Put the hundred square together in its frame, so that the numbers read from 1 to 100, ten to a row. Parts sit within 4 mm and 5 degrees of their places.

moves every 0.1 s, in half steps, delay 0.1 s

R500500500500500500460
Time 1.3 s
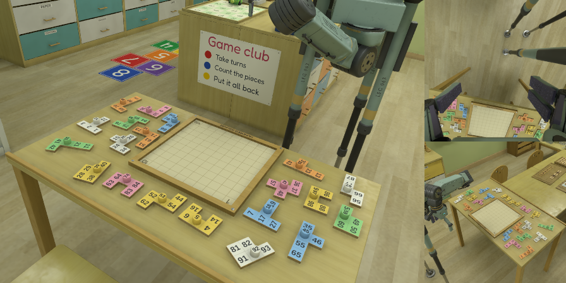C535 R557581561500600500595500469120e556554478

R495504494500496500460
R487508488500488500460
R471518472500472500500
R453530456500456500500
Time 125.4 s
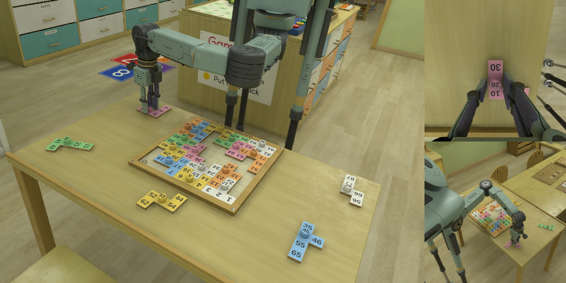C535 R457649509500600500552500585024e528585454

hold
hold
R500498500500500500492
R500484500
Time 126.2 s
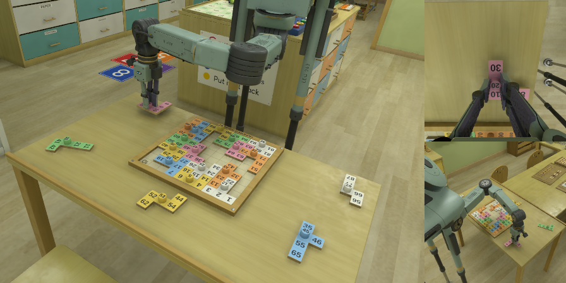C535 R457644509500600500554501584019e529582454

R516480427500552500500
R519494410502562501500
R520498399500570500500
R521500396500574500500
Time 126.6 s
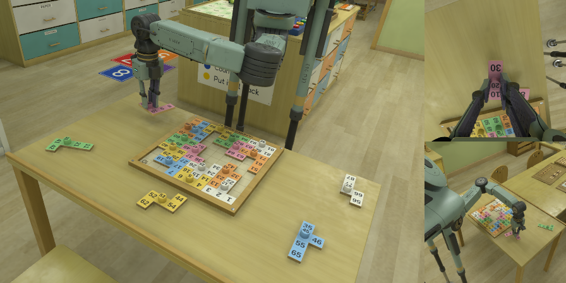C535 R459638495500600500578500563019e538583451

R521500396498574499500
R520502398500572500500
R520502398500574500500
R521500396498574499500
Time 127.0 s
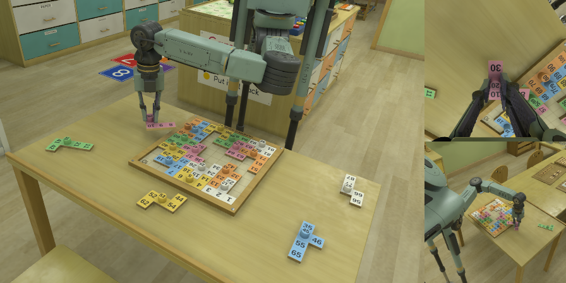C535 R463639474500600501599500516019e550586449

R520500399498572501500
R519500410499566502500
R515502423500556500500
R510508447498538499500
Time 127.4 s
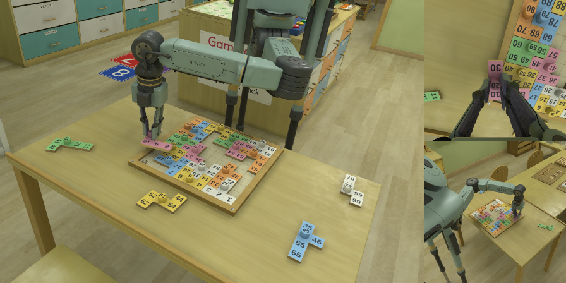C535 R467639453500600501594501467019e557588448

R505512468498524499500
R504510487498512499500
R501504496
hold
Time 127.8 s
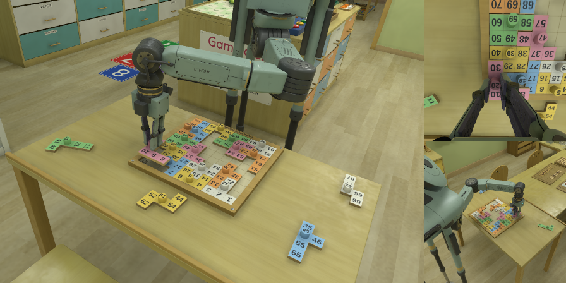C535 R469641445500600500586500449019e558589448

hold
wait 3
R500514500e498514499
R501528498
R501532498
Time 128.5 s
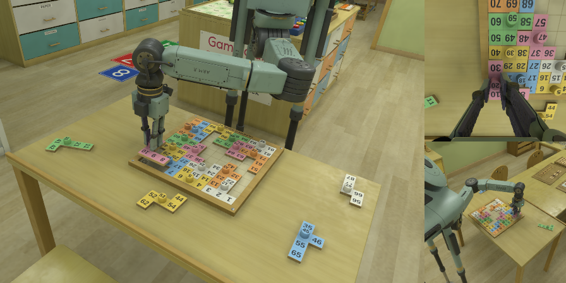C535 R469642445500600500586500449019e558592448

R500522500
R500516500
R500514500
hold
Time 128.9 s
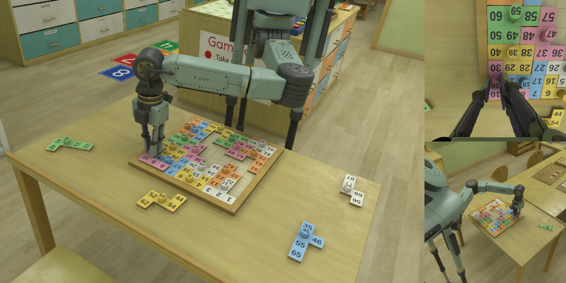C535 R469647445500600500586500448019e558593448

hold
hold
R500502500500500500521
hold
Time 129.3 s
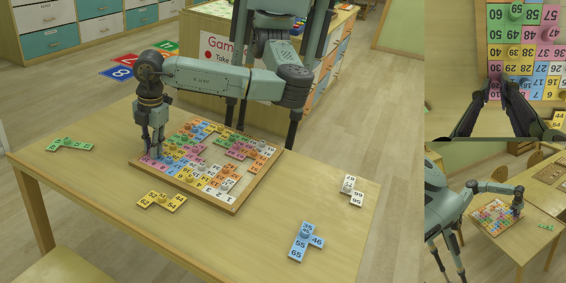C535 R469648445500600500586500449019e559594448

hold
hold
hold
hold
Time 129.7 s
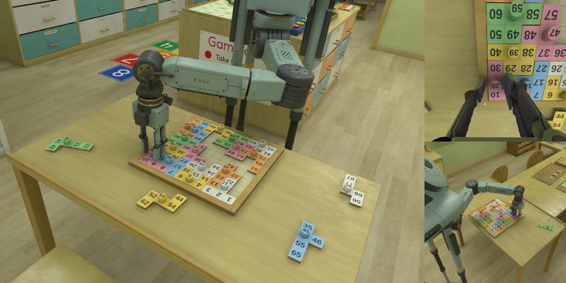C535 R469648445500600500586500448040e559594448

R500492500
R500480500
R496472501500494500500
R487472502500486500500
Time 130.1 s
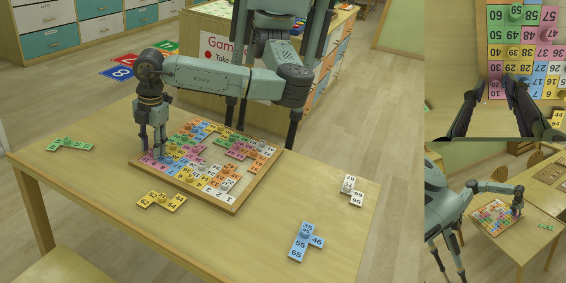C535 R469645445500600500586500449040e558592448

R472480504500472500500
R452492506500454500500
R437500508500438500500
R428500510500430500500
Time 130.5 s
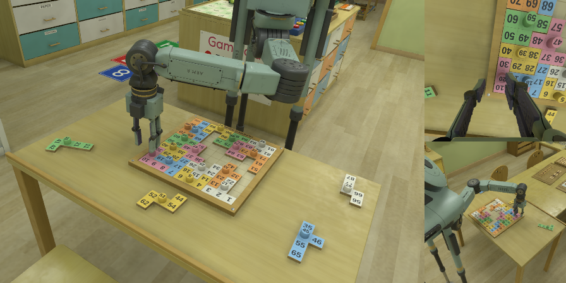C535 R462642446500600500596500471040e549590449

R424500510499424502500
R423500512498422501500
R424500510498422499500
R423500512500422500500
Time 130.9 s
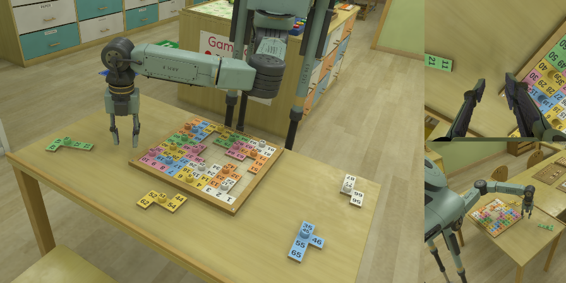C535 R446642449500600500597500525040e534588452

R426500511499424502500e429504522
R426500511498424501500
R424500510498424499500
R423500512500422500500
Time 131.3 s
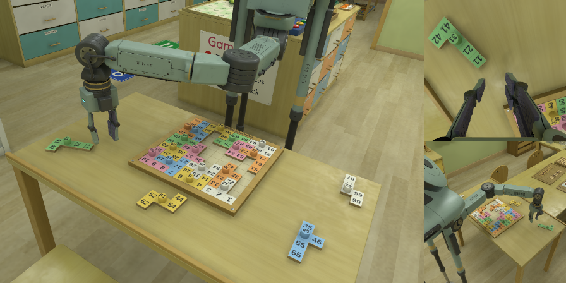C535 R430642451501600500570499571040e518588458

R423500512499422502500
R426500511498424501500
R428502510498428501500
R434502510498436501500
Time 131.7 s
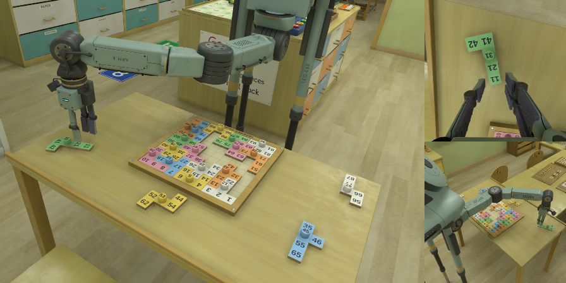C535 R417642453501600501529499596040e506588465

R452506506499450502500
R467508505499466502500
R483512501498482499500
R492512500
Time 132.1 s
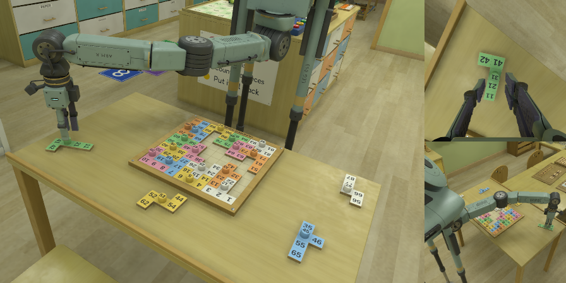C535 R406643455500600501492499600040e494588475

R498510499
R501504498499500502500
hold
R500500500
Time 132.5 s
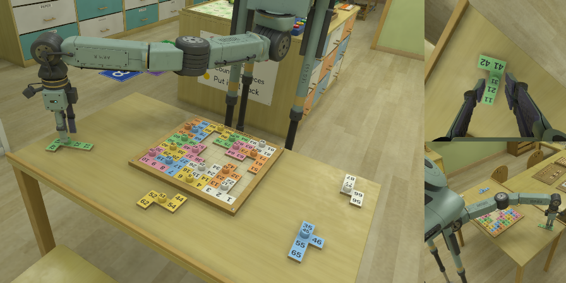C535 R405645455500600500489500599040e493589476

hold
hold
hold
R500516500500502500473
R499532498
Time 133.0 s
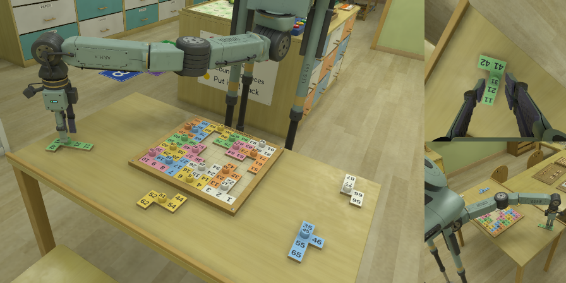C535 R405646455500600500489500599039e493589475

R499528498
hold
hold
hold
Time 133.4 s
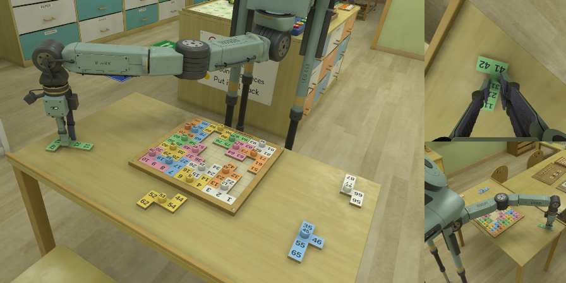C535 R405649455500600500490500599019e493591476

hold
R500498500500500500492
R500484500
R502468501500502500500
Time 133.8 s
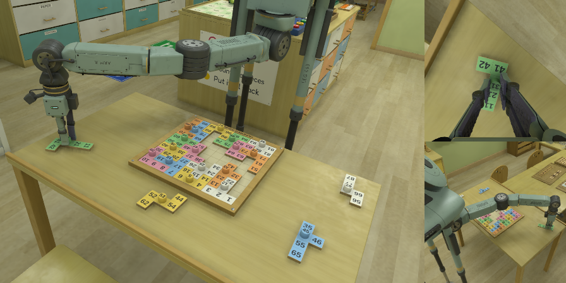C535 R405648455500600500490500599018e493591476

R513454498500506500504
R529452494500512500500
R557464484500524500500
R582480479502536499500
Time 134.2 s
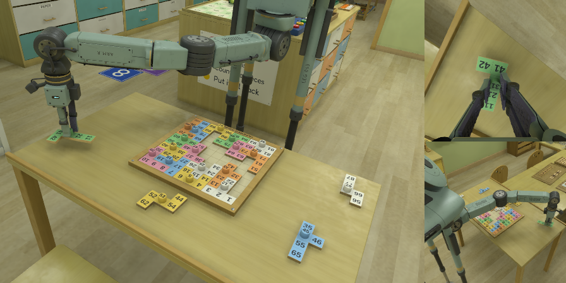C535 R409640454500600499496501600018e496587473

R601494476502542499500
R612498475502548499500
R614500474502550499500
R614502474502550499500e612510454
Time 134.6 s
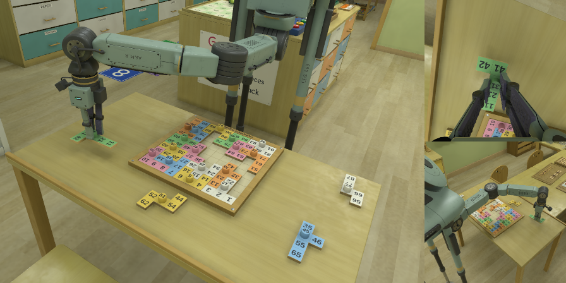C535 R432638448499600500531501595018e522586456

R614502474501550498500e613514463
R615500472501550498500
R612500473501550498500
R612502473502550499500
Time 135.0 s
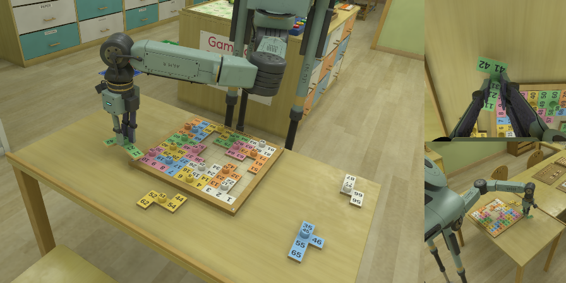C535 R456638442499600499562501579018e545588449

R617502472502550499500
R617500472502550499500
R612500473501550498500
R612500473501550498500
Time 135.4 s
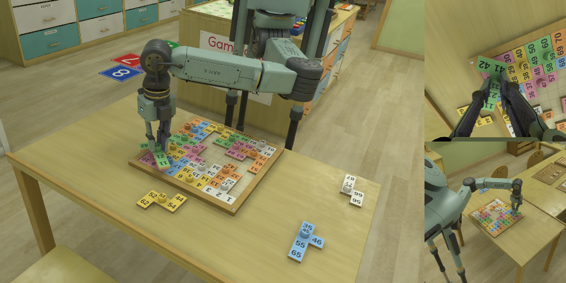C535 R476639437499600500583500556018e563589448

R612500473501550498500
R612500473501548498500
R615500472501550498500e599514532
R612500473500550500500e593516536
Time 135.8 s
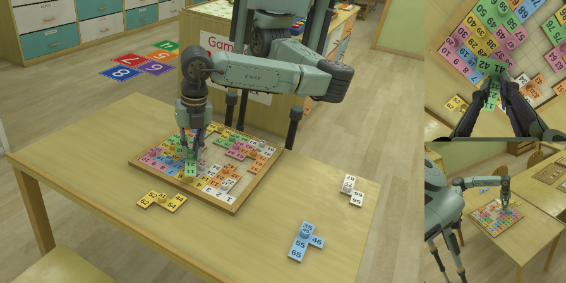C535 R503638431500600500598500519018e589591454

R612500473500550500500e588496541
R610500475501548498500e584472546
R601500476501544498500
R585504480501538498500
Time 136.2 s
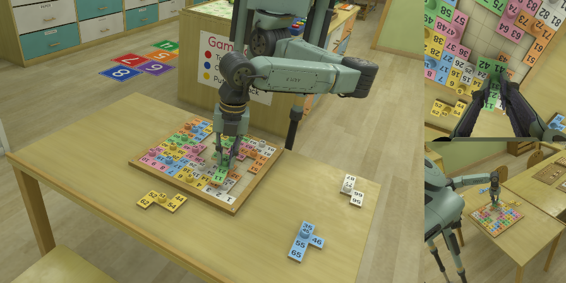C535 R523639426500600500599500489018e603589460

R558508486500526500500
R536512492500516500500
R516510496
R505504497
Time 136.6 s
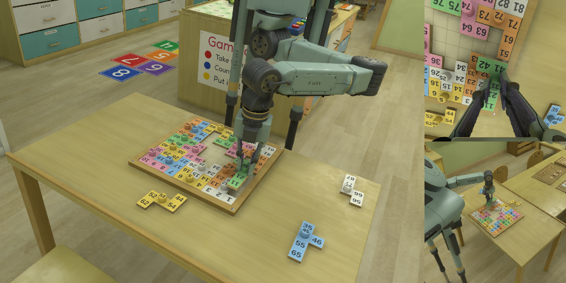C535 R534640423500600500596500472018e612590466

hold
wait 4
R502516501500502500500
R502530501
R500532500
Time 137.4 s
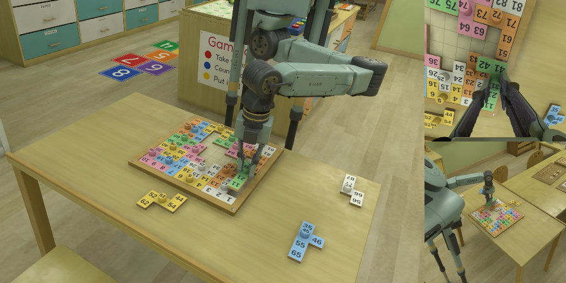C535 R534641423500600500596500472018e613591467

R500522500
R500516500
R500514500
R500510500
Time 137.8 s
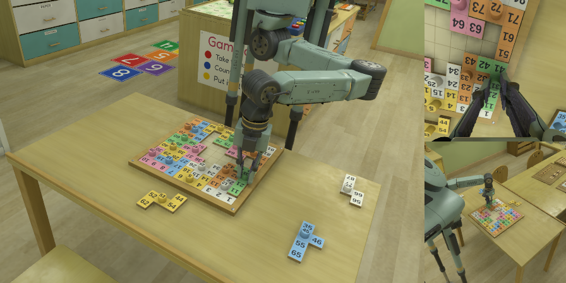C535 R534647423500600500596500471019e613593467

hold
hold
R500500500500500500521
hold
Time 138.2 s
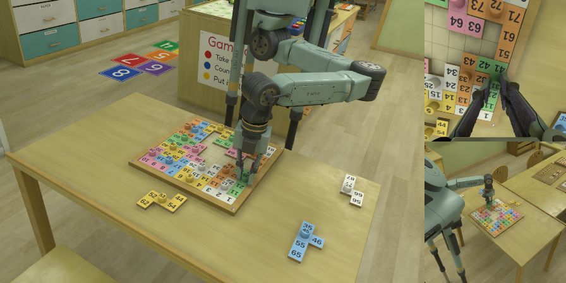C535 R534648423500600500596500471018e613594467

hold
hold
hold
hold
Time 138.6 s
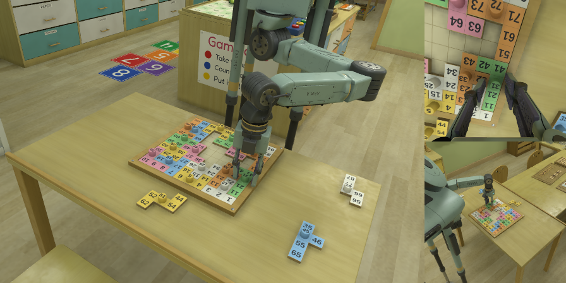C535 R534648423500600500596500471040e613594467

R500498500
R500488500
R501476498
R504470495500492500500
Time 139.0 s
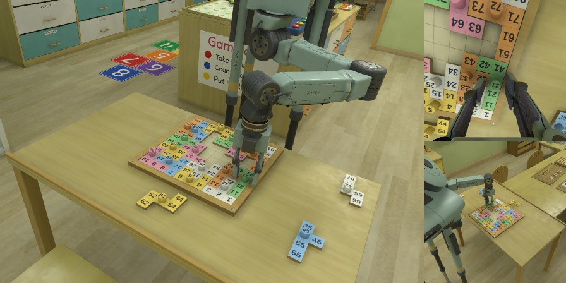C535 R534646423500600500596500471040e613593467

R507472492500482500500
R514484481500464500500
R519494472500446500500
R525500466500434500500
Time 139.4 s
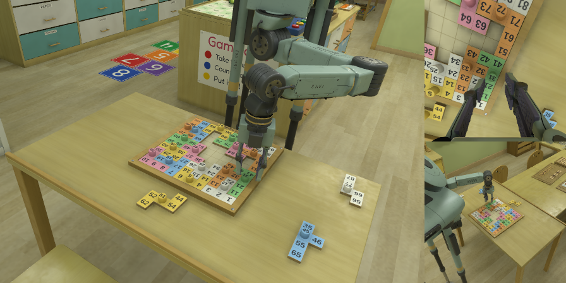C535 R536642420500600500599500489040e613590467

R527502464500428500500
R528500462500426500500
R529500461500424500500e497504497
R526500462501426498500e497504497
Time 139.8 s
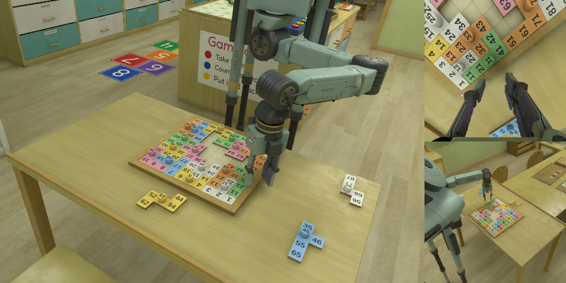C535 R541642413500600500592500539040e613589467

R525500464501428498500e495496496
R526500462498428499500e498492499
R528500462498428499500e498494499
R528500462498426499500e497498497
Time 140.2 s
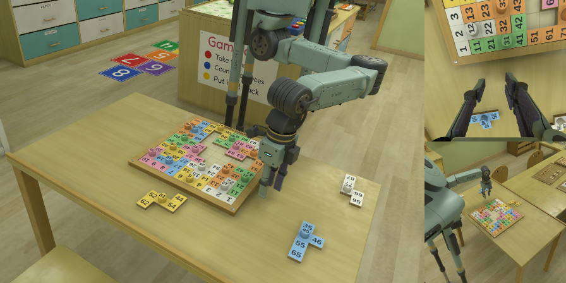C535 R547642405500600500559500580040e612589466

R528500462500426500500
R528500462500426500500
R528500462500426500500
R526500462499426498500
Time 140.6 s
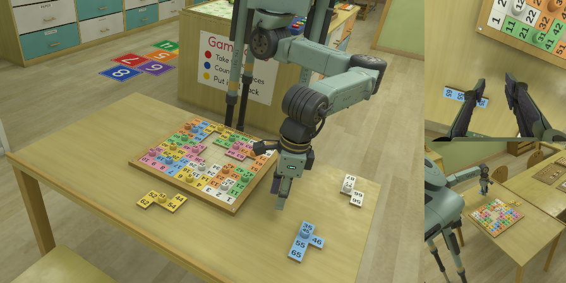C535 R553642396500600501504499600040e611589465

R526500462499426498500
R528500462498426499500
R528500462498426499500
R528500462500426500500
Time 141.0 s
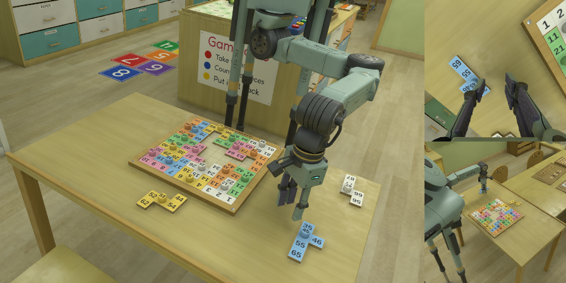C535 R558642389500600500460500591040e609588464

R526500462500426500500
R525502466498434499500
R519502472498446499500
R515508479498462499500
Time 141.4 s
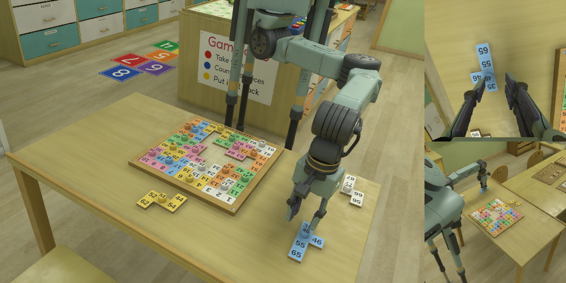C535 R563642382500600500421500561040e605587462

R510512488500476500500
R504512495500488500500
R501510498
hold
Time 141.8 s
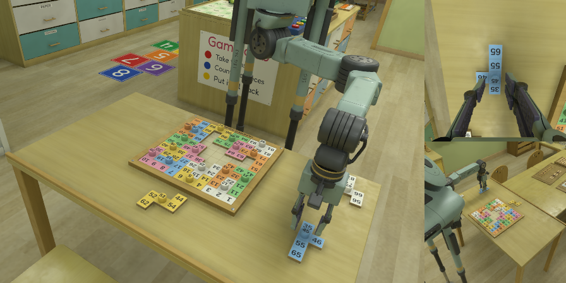C535 R565644379500600500412500548040e604588461

hold
hold
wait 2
R500516500500502500473
R502530501
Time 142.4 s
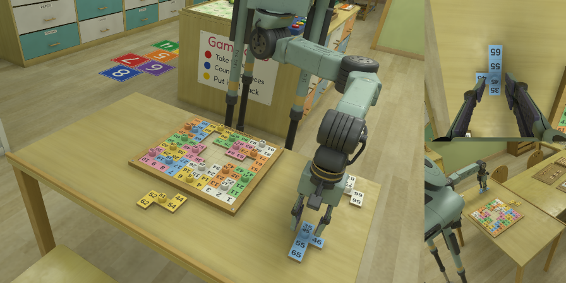C535 R565645379500600500412500548040e604589461

R502528501500502500500
hold
hold
hold
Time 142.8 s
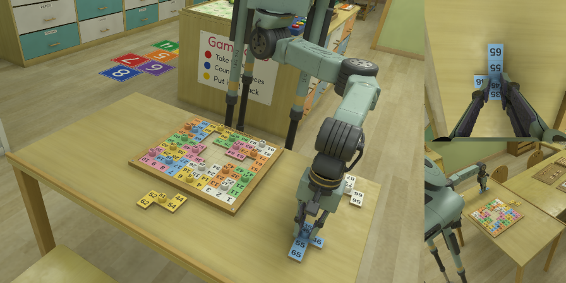C535 R565649379500600500413500549019e604591461

hold
R500498500500500500492
R500484500
R500468500500502500500
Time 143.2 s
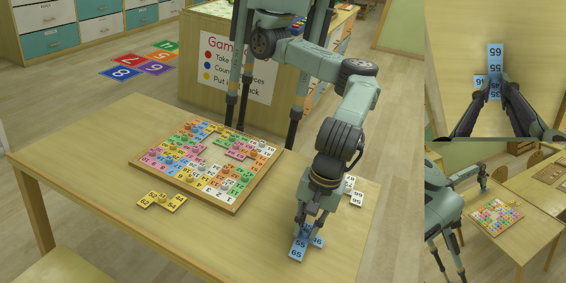C535 R565649379500600500413500549019e604591461

R494456505500508500500
R488452513500518500500
R477464527500536500500
R470480537500552500500
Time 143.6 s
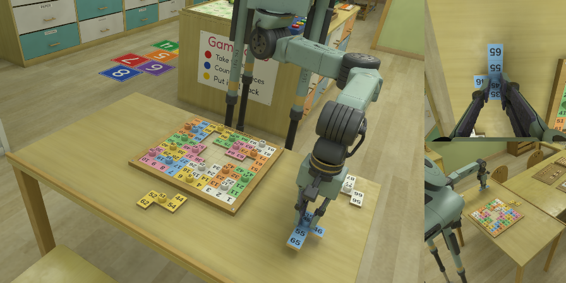C535 R564640381500600500417500557019e604587461

R463494545500566500500e519506512
R460498551502570501500
R457500552502572501500
R457500552502572501500
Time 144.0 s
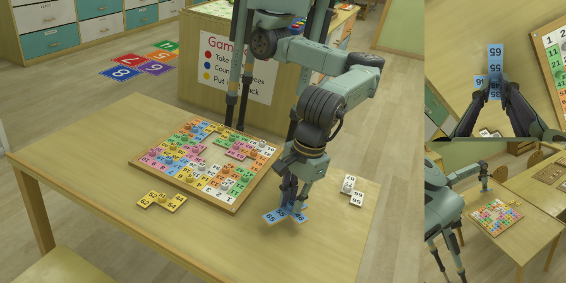C535 R556639391500600500452500588019e608586464

R455500551500574500500
R457500552500574500500
R457500552502572501500
R457500552502572501500
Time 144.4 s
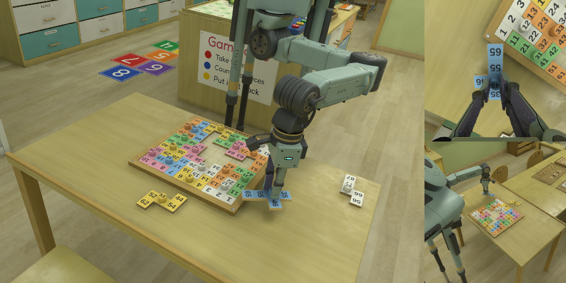C535 R547639402500600499503501600019e611587465

R455500551502574501500
R457500552502572501500
R457500554502574501500
R455500553500574500500
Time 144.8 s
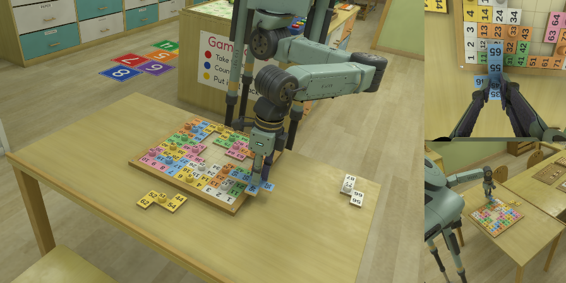C535 R537639414500600500557500582019e611587466

R455500553500574500500
R457500552502572501500e492510493
R458500550502572501500e486514490
R457500552502574501500
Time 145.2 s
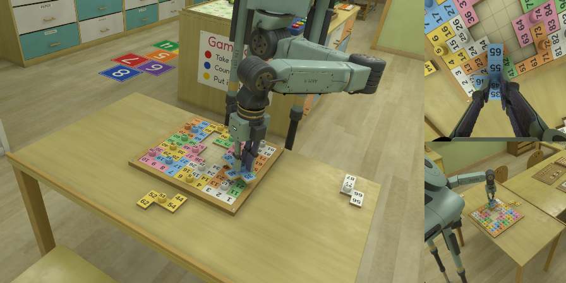C535 R530639423500600500588500548019e610588465

R457500552500574500500
R457500554500574500500
R457500552502572501500
R458500550502570501500
